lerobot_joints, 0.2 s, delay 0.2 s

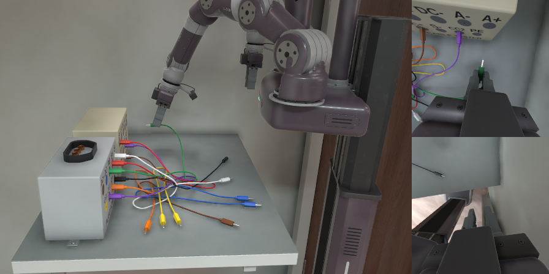R joints 44 1 20 148 12 11 -73, 198 -311 233, 4 2 -100, 30 -96 -1, 25. L joints -40 59 9 76 -31 28 77, 501 -112 120, 31 5 -95, 18 -98 0, 12. Torso joints 857. Base. Camera 131 1083 524, 15 -93 -34, -98 -17 4
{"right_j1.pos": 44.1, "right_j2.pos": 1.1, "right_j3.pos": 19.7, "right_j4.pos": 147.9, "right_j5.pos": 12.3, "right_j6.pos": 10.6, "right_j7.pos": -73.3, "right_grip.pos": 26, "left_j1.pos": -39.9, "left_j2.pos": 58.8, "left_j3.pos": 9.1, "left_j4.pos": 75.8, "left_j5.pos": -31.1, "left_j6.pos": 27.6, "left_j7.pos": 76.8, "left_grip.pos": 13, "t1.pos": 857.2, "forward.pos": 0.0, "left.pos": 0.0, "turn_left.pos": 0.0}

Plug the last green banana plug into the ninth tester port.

{"right_j1.pos": 44.2, "right_j2.pos": 1.1, "right_j3.pos": 19.7, "right_j4.pos": 147.9, "right_j5.pos": 12.3, "right_j6.pos": 10.6, "right_j7.pos": -73.5, "right_grip.pos": 26, "left_j1.pos": -36.6, "left_j2.pos": 65.4, "left_j3.pos": 10.6, "left_j4.pos": 67.6, "left_j5.pos": -42.4, "left_j6.pos": 27.6, "left_j7.pos": 88.9, "left_grip.pos": 0, "t1.pos": 857.2, "forward.pos": -0.1, "left.pos": 0.2, "turn_left.pos": 0.0}
